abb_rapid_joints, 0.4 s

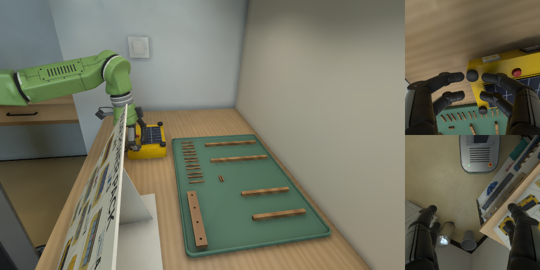R joints -20 -43 88 73 105 165 34, 377 -91 1058, 0 0 -100, 0 100 0, 126, tips 18 -74 147, 18 74 147, -18 74 147, -18 -74 147. L joints 73 -22 18 103 149 111 22, 190 479 847, 12 10 -99, -64 76 0, 27, tips 19 22 130, 18 -21 131, -18 -21 130, -18 21 130. Torso joints 827. Base. Camera 743 175 1237, -58 65 -49, 73 68 5
T_ROB_R: MoveAbsJ [-19.6,-43.1,87.9,73.5,104.9,164.9,34.4], vmax, fine, tool0;
T_ROB_R: g_MoveTo 126.1;
T_ROB_R: Set_thumb [18.4,-73.9,146.7];
T_ROB_R: Set_index [18.4,73.7,146.7];
T_ROB_R: Set_middle [-18.4,73.7,146.7];
T_ROB_R: Set_ring [-18.4,-73.7,146.7];
T_ROB_L: MoveAbsJ [72.8,-21.8,17.6,102.6,148.9,110.9,21.7], vmax, fine, tool0;
T_ROB_L: g_MoveTo 27.2;
T_ROB_L: Set_thumb [18.7,21.9,130.1];
T_ROB_L: Set_index [18.4,-21.3,130.8];
T_ROB_L: Set_middle [-18.4,-20.8,130.2];
T_ROB_L: Set_ring [-18.4,20.8,130.3];
Set_torso [827.2];
Set_base [0.0,0.0,0.0];

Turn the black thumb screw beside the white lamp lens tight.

T_ROB_R: Set_ring [-18.4,-73.6,146.7];
T_ROB_L: MoveAbsJ [69.1,-20.6,15.1,104.2,140.9,110.3,77.5], vmax, fine, tool0;
T_ROB_L: g_MoveTo 27.5;
T_ROB_L: Set_thumb [18.7,21.8,130.1];
T_ROB_L: Set_index [18.4,-21.3,130.4];
T_ROB_L: Set_middle [-18.4,-20.8,129.9];
T_ROB_L: Set_ring [-18.4,20.8,129.9];
Set_base [0.0,0.1,0.0];
